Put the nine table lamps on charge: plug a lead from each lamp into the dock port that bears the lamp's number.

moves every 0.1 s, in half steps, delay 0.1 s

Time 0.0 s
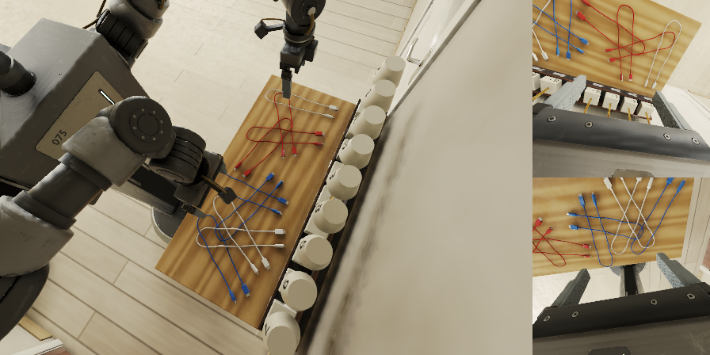C570 R460642292500600500463500407110e422561244 L513632370500600500537500593110e473561417

hold
R500494500 L500494500
R500480500e500482500 L500480500e500482500
R498464500e500464500 L500464500e500464500
R498456500e502454498 L498456500e502454502
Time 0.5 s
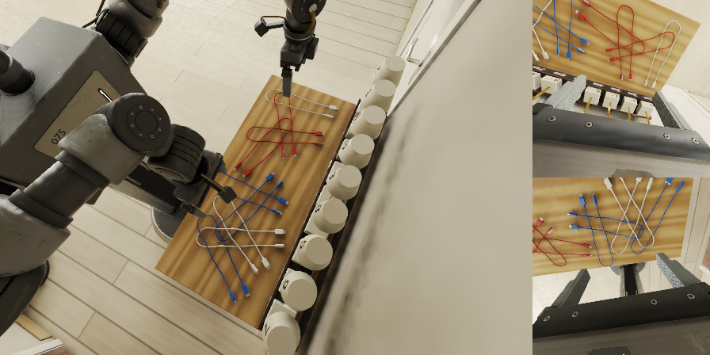C570 R460639292500600500463500407110e422560244 L513630370500600500537500593110e472559417

R498464500e502462500 L498464500e502462502
R500478500e502478500 L498478500e500476500
hold
hold
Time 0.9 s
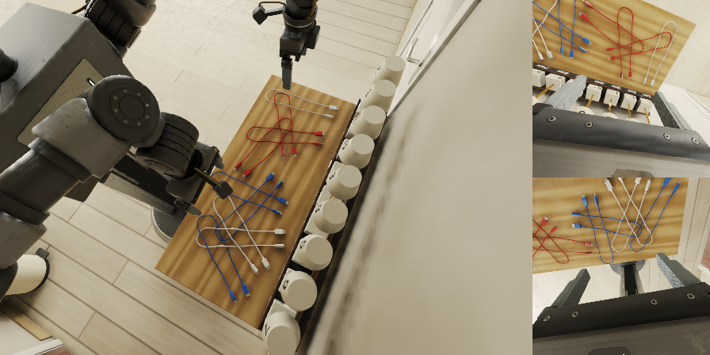C570 R460633292500600500463500407110e422553244 L512624370500600500537500593110e473552417

hold
L500498500
hold
B500500498
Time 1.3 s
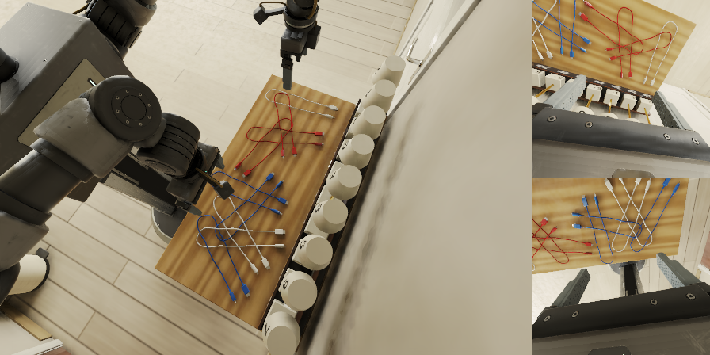C570 R460633292500600500463500407110e422553244 L513624370500600500537500593110e473552417

B500500488
B500500472
R498500496 B500500455
R497500492 L499498490 B500500443
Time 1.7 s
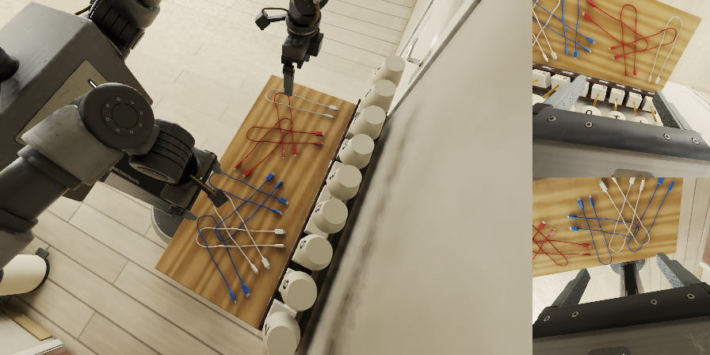C570 R457633288500600500458500409110e418553242 L514624362500600500542500591110e475552412

B500500434
R496500496 L497498494 B500500432
B500500436
B500500446
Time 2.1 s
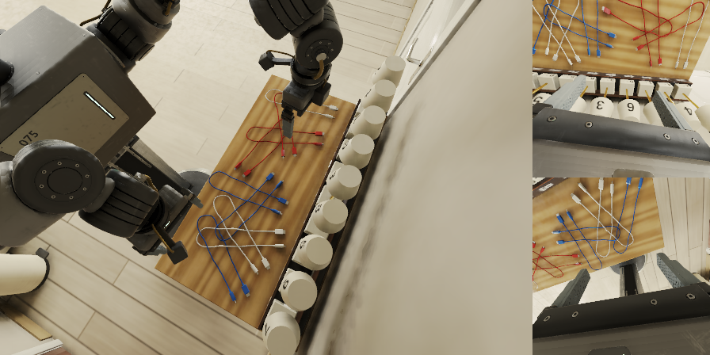C570 R445633268500600500442500419110e399553232 L515624330500600500559500581110e486552389

B500500459
L501500506 B500500474
hold
R504500504 L503500506
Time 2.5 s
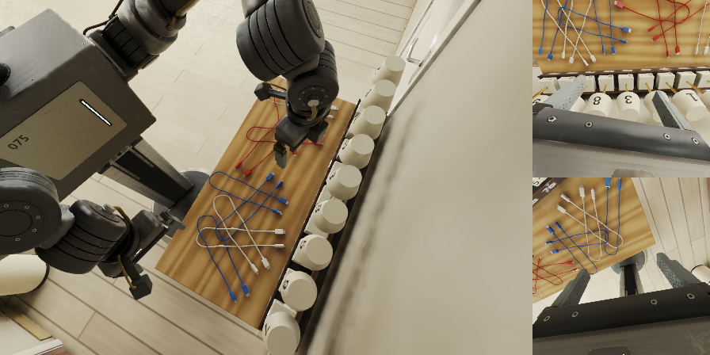C570 R436633259500600500433500426110e384553227 L512624313500600500567500574110e491552372

hold
hold
L498500500
hold
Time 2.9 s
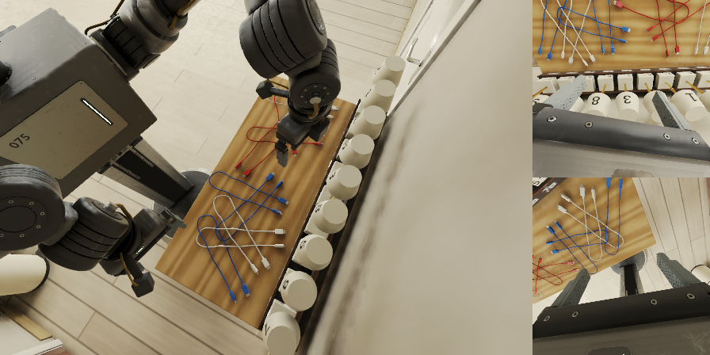C570 R437633260500600500433500425110e385553227 L513624315500600500567500574110e491552372

hold
hold
hold
L501508508502510502500e496496502
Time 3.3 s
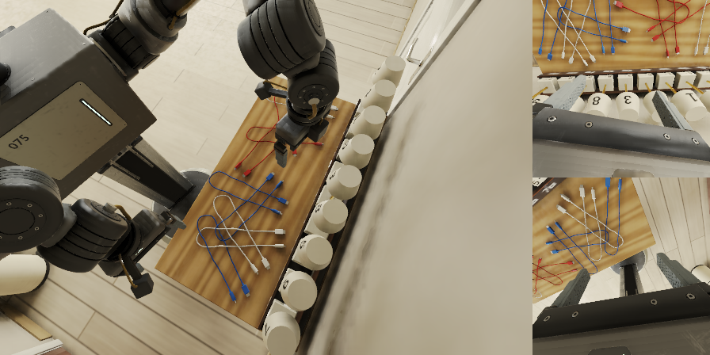C570 R437633260500600500433500425110e385553227 L513624315500600500567500574110e491552372

L502518516504522504500e494490501
L506528525507536507500e488484499
L507532531509546507500e490486495
L510538541511554507500e497496494
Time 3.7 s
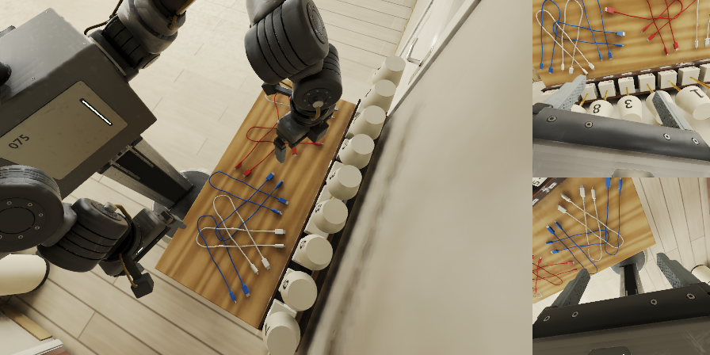C570 R437633260500600500433500425110e385553227 L514628318497600504579500562110e490550372

L511544545513558507481
L515550554516560506500
L516556556516560504460
L520560562516560502471
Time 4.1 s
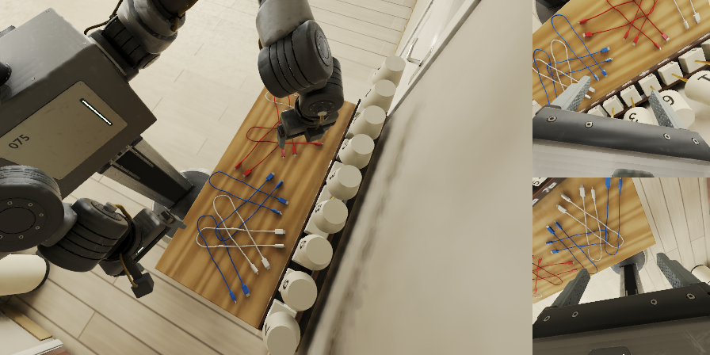C570 R437633260500600500433500425110e385553227 L516637328496599514596500526090e491551371

L522562565516558502463
L523564567516558500500
L523568569514558497474
L523570569515558495500
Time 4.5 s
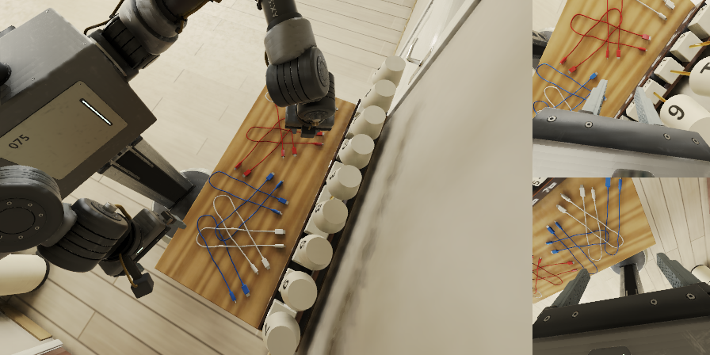C570 R437633260500600500433500425110e385553227 L520650340503597525599500486039e493555373

L525570571515560493500
L527572569515560493500
L527572569513558491500
L527572567513560489500
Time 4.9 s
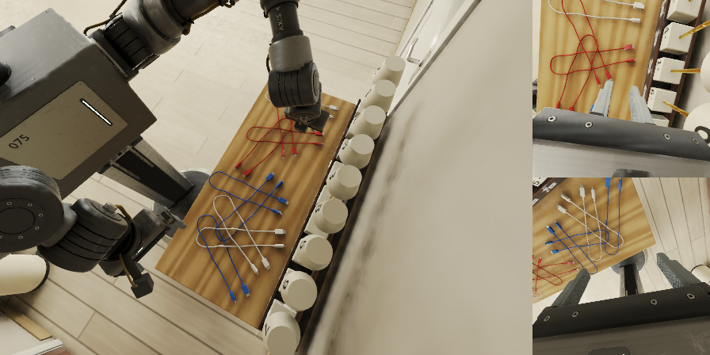C570 R437633260500600500433500425110e385553227 L525664354518594530585500448028e498563380

L526572565511560489500
L524570559511560489500
L523570555509558487500e511584588
L523570549508560485500e503602605
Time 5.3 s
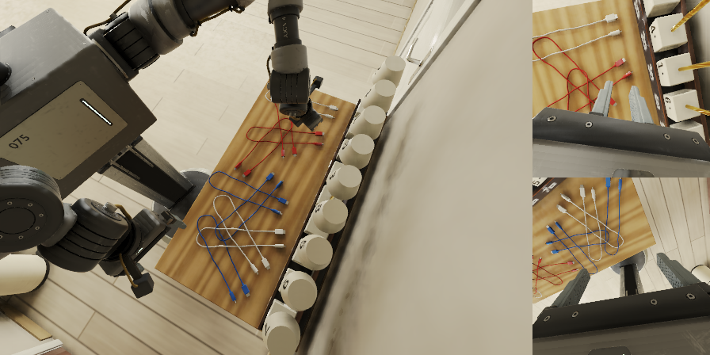C570 R437633260500600500433500425110e385553227 L531678367537589526557501418028e502576392

L522568544506558484500e487608623
L520566538504560484500e469604631
L515566534502560484500e445600641
L513566527500556484500e432588636
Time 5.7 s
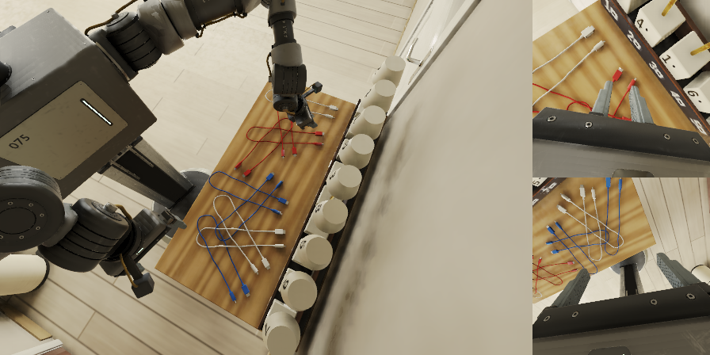C570 R437633260500600500433500425110e385553227 L535692375553584511520501402028e501596414

L512566523498552484500e428566617
L511556515497536488500e449540571
L507548507497520492500e474528534
L504528500498508498500
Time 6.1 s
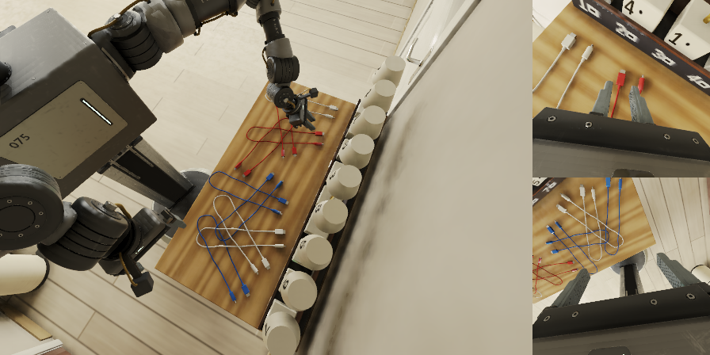C570 R437633260500600500433500425110e385553227 L537705379561579495490501400028e489609435

L502512496498504500500
hold
hold
hold
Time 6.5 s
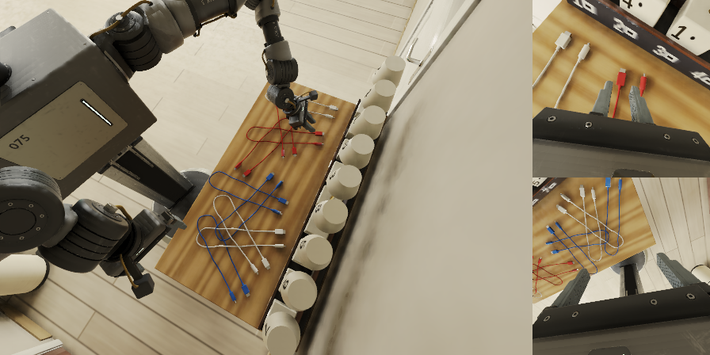C570 R437633260500600500433500425110e385553227 L537707379561579493488501401028e488611436

L519514496
L535528493498500500500e514512479
L537540492e517520476
L522542496e514518477
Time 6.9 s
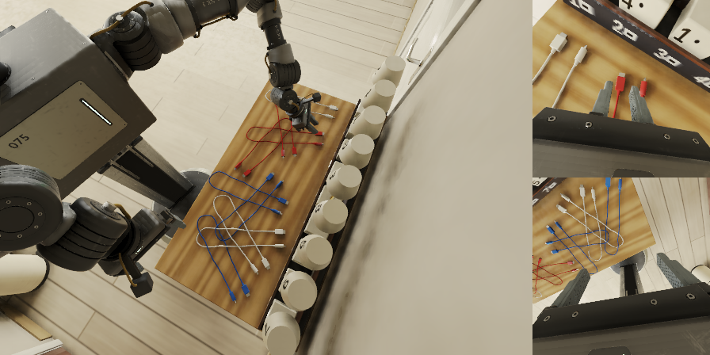C570 R437633260500600500433500425110e385553227 L541711379561579492488500401028e490612434

L510536497
L502526500
L500516500
L500510500
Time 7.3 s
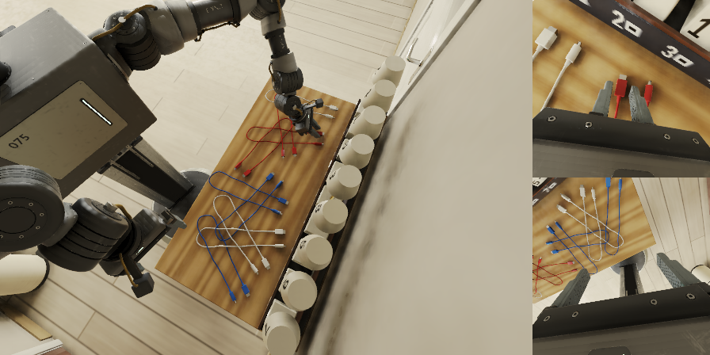C570 R437633260500600500433500425110e385553227 L543718378561579492488499401028e492615430

hold
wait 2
L498500500500500500471
hold
hold
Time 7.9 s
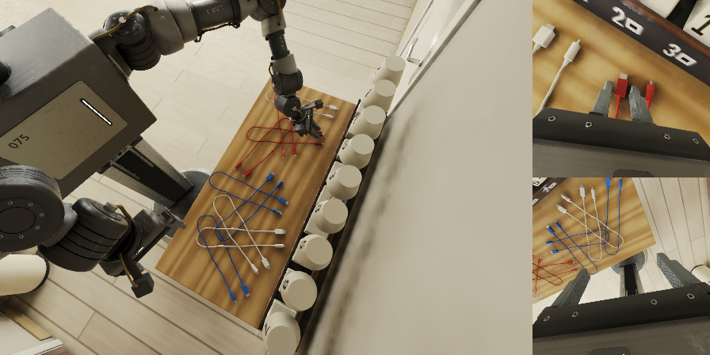C570 R437633260500600500433500425110e385553227 L543719378561579492488499401028e493616429

hold
hold
hold
hold
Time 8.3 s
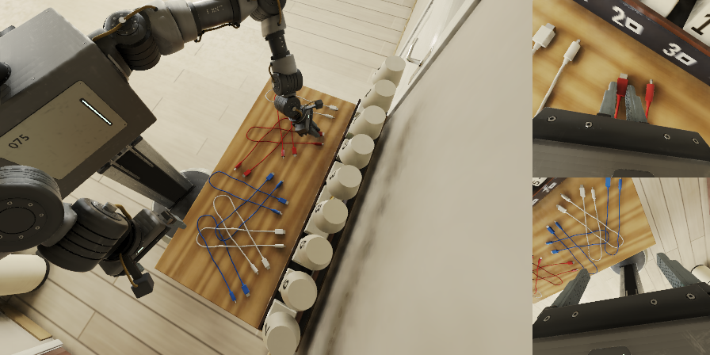C570 R437633260500600500433500425110e385553227 L543719378561579492488499401016e493616429

hold
L500476498
L499450494500502500500
L488420475500508498500
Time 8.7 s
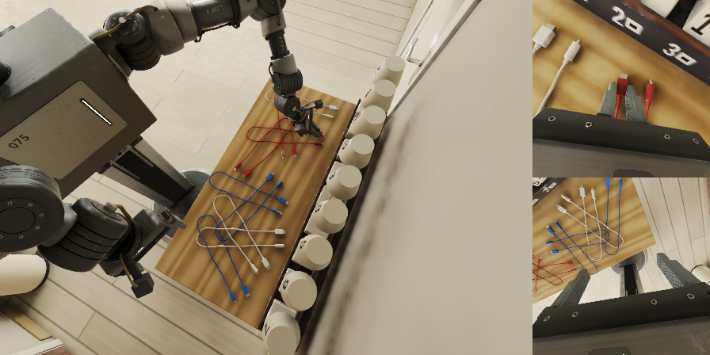C570 R437633260500600500433500425110e385553227 L543717378561579492488499401016e492615430

L477410449500516500500
L463422414500522500500
L451452388500524500500
L449486372502526500500e550500423
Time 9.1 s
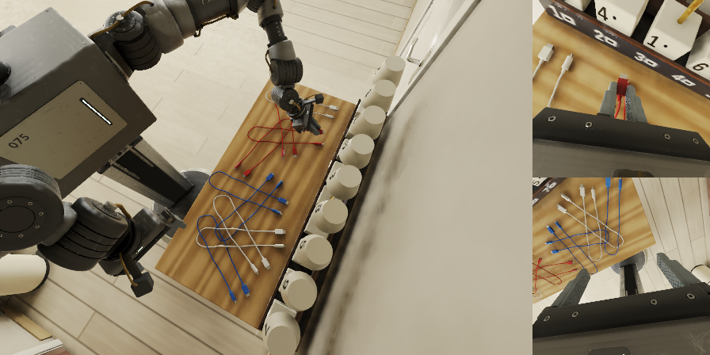C570 R437633260500600500433500425110e385553227 L539702369560579486478499402016e491611433

L455508367500528500500e552504405
L480538381500526500500e544520406
L502562404500522500500e533534417
L518566438500514500500
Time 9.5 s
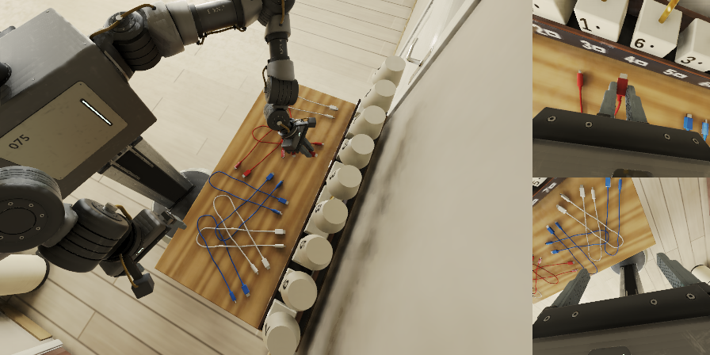C570 R437633260500600500433500425110e385553227 L532702344557579476462500408016e500612416

L522554466
L517530490498502500500
L506510499
hold
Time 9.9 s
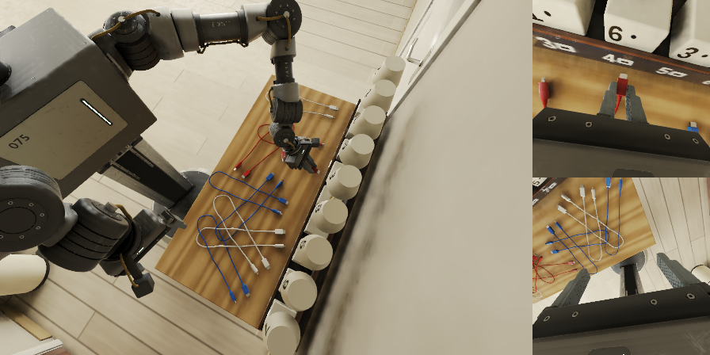C570 R437633260500600500433500425110e385553227 L535713336555579473456500410016e503618407

hold
L500500500
hold
hold
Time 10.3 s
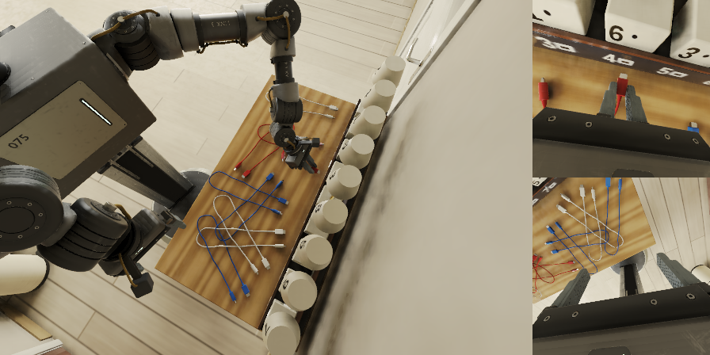C570 R437633260500600500433500425110e385553227 L535713336555578472456499410016e503618407

hold
L502500500
L506500497
L509500495
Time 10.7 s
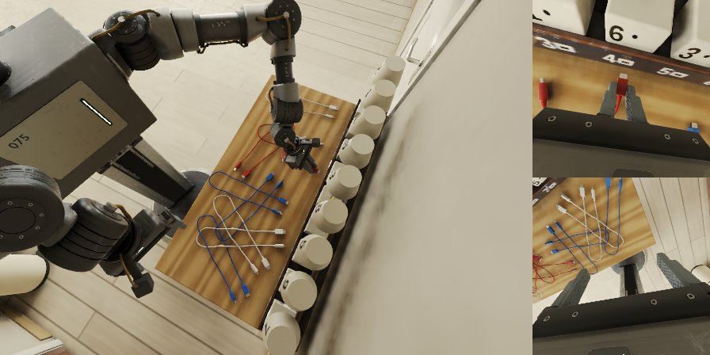C570 R437633260500600500433500425110e385553227 L535713336555579472456499410016e503618407

L511498495
L511498495
L511498495502500500500
L511500495
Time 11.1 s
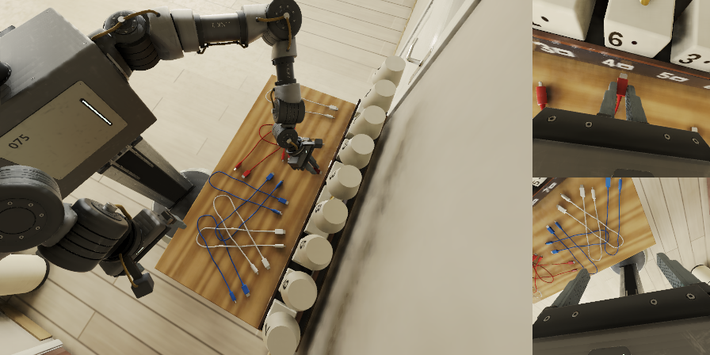C570 R437633260500600500433500425110e385553227 L537713335555579472456499410016e503618406

L511500495
L511500493
L511500493
L511498493
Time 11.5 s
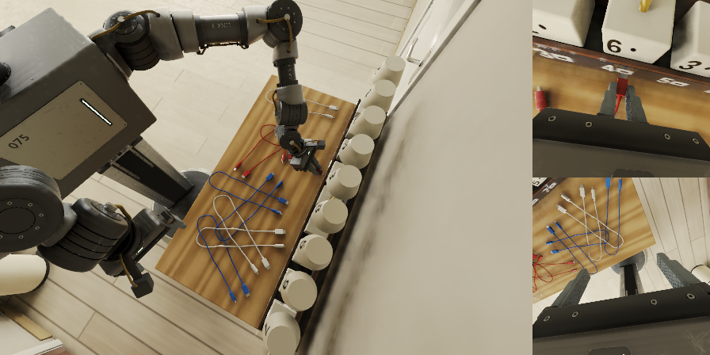C570 R437633260500600500433500425110e385553227 L540713334555579473456500410016e504618405

L511498495
L513498493
L515498493
L515498491
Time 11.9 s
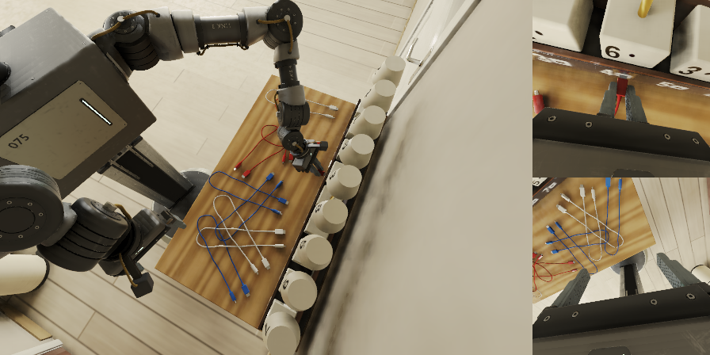C570 R437633260500600500433500425110e385553227 L541714333555579473456500410016e504618404

L519498492
L517498492
L513498493
hold
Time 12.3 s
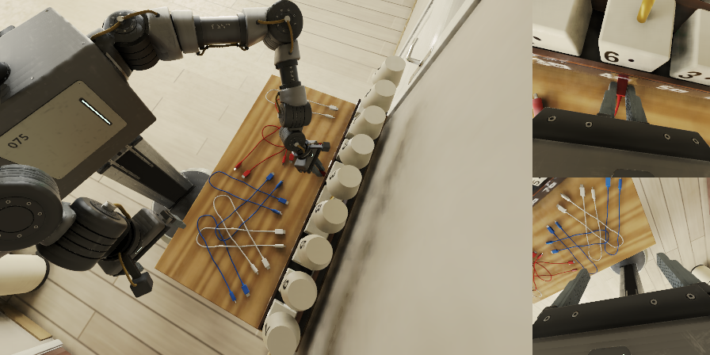C570 R436633260500600500433500425110e385553227 L542714332554580473455500411016e504618403

hold
hold
hold
L508498497
L502498500498498496514
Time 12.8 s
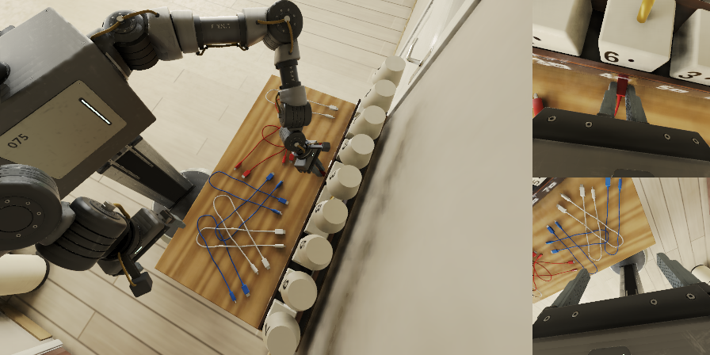C570 R436633260500600500433500425110e385553227 L542714332554580473455500410016e504618402

L502498500498498496511
L502498498498500498500
hold
L496498504
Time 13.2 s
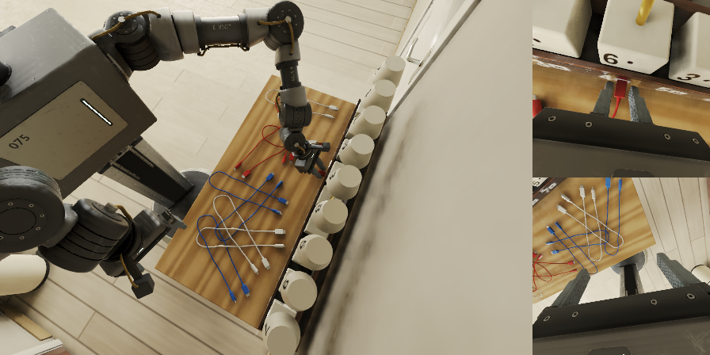C570 R437633260500600500433500425110e385553227 L543713332555579473456500410027e504619403

L487484511
L478466520
L470446541
L469434565500498500500
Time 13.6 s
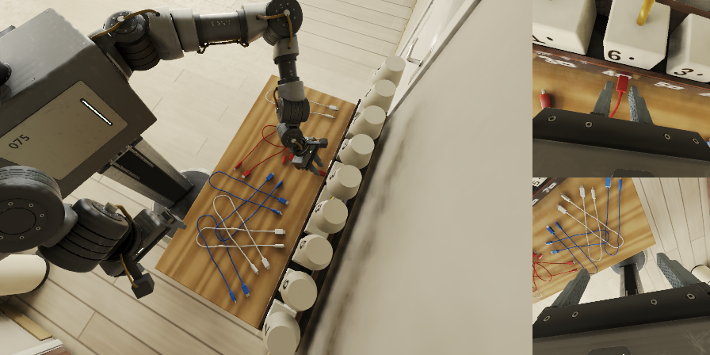C570 R437633260500600500433500425110e385553227 L540709335555579473456500410027e503617406

L483438593
L501450611500498500500
L518466622500498500500
L527476625500498500503
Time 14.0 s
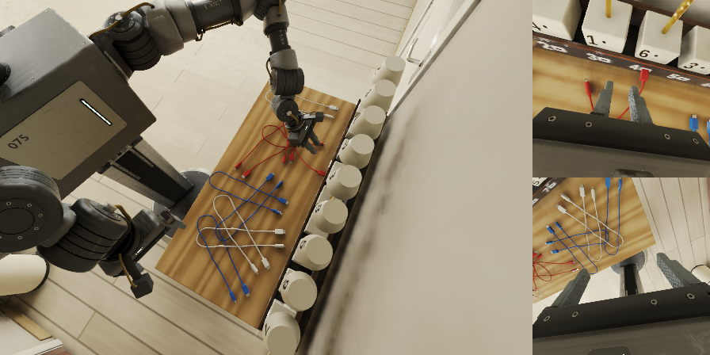C570 R437633260500600500433500425110e385553227 L537698353556579474457500410027e496611425

L536484624500498500500
L538488622500498500500
L540494621500498500500
L542498623500496500500e440498554
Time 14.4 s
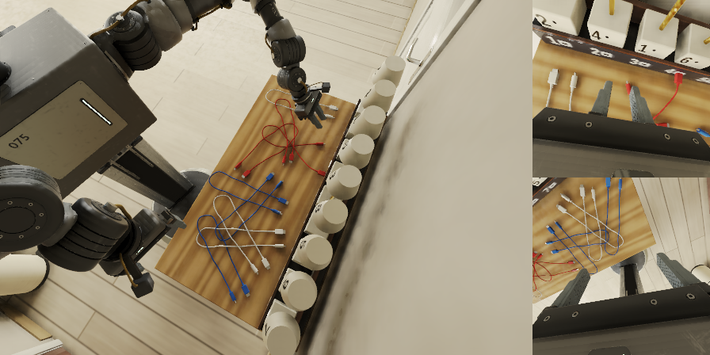C570 R437633260500600500433500425110e385553227 L544695378556579474458500409030e482609444

L544504623e449502545
L540514619
L535534608500498500500
L529550589
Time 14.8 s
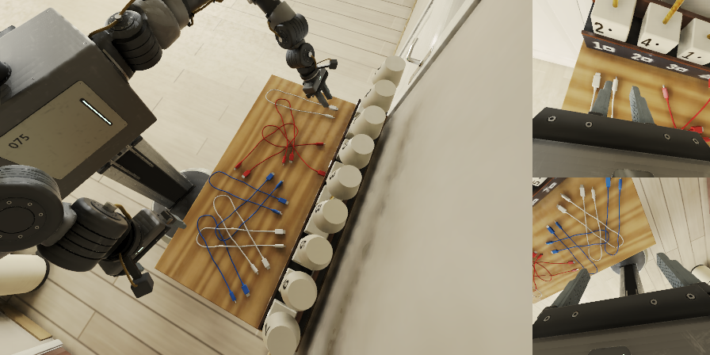C570 R437633260500600500433500425110e385553227 L552697402556579475459500409030e472609453

L516554556500498498500
L507548527
L501530506
hold
